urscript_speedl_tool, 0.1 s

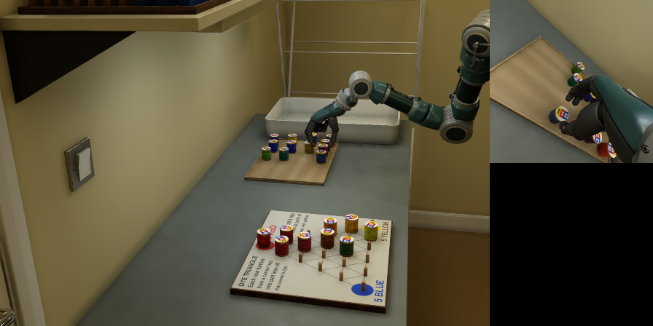R 225 632 1759, -4 100 1, -97 -5 23, 38, tips 15 20 125, 24 73 125, 6 73 125, -10 40 66, -21 39 59. Base. Camera 708, -1 37 93, 100 4 0

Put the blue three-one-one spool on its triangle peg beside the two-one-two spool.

speedl(in_tool([0.002, -0.002, 0.074, 0.00, 0.00, 0.00]), a=5)
rq_move(154)
set_thumb([0.000, 0.000, 0.000])
set_index([0.000, 0.000, 0.000])
set_middle([0.000, 0.000, 0.000])
set_ring([0.000, 0.000, 0.000])
set_little([0.000, 0.000, 0.000])
set_base([0.000, 0.000, 0.00])
